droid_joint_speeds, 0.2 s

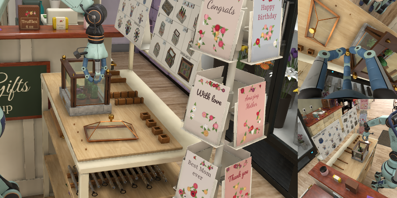R joints 23 11 107 4 54 -111, 404 -167 1037, 1 -1 -100, 6 100 -1, 11, tips 0 -13 146, 13 6 147, -12 6 147. Torso joints 266. Base. Camera 8 -1712 1617, 35 86 -38, 94 -35 7

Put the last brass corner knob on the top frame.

[-0.14, -0.58, 0.42, -0.05, 0.14, 0.08, 1.00, 0.000, 0.000, 0.000, 0.000, 0.000, 0.000, 0.005, 0.008, 0.003, 0.000, 0.000, 0.000, 0.00]
